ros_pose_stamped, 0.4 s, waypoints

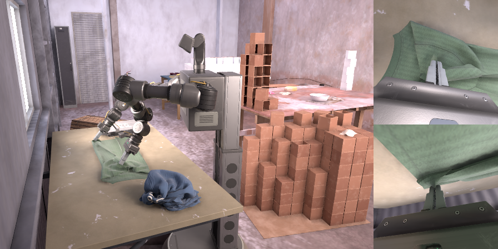R 685 -413 835, 64 17 -75, -26 97 0, 3. L 477 57 850, 54 15 -83, 25 -97 -1, 3. Base. Camera 331 1533 1467, -13 -95 -27, -99 14 0
right_pose: {position: {x: 0.6852, y: -0.4130, z: 0.8353}, orientation: {x: -0.121, y: 0.927, z: 0.046, w: 0.353}}
right_gripper: {position: 0.0030}
left_pose: {position: {x: 0.4772, y: 0.0567, z: 0.8501}, orientation: {x: -0.948, y: -0.121, z: -0.291, w: 0.041}}
left_gripper: {position: 0.0025}
base: {forward: 0.0000, left: 0.0000, turn_left: 0.000}

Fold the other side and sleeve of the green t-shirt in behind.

right_pose: {position: {x: 0.6849, y: -0.4131, z: 0.8353}, orientation: {x: -0.122, y: 0.926, z: 0.046, w: 0.354}}
right_gripper: {position: 0.0000}
left_pose: {position: {x: 0.4775, y: 0.0564, z: 0.8485}, orientation: {x: -0.948, y: -0.121, z: -0.291, w: 0.041}}
left_gripper: {position: 0.0000}
